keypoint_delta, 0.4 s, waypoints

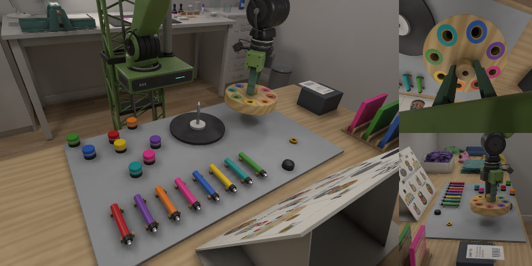R 192 327 722, 0 100 0, 47 0 88, 35. Base. Camera 442, 3 57 82, 100 -6 0

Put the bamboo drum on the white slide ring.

R455457479523499528474499473
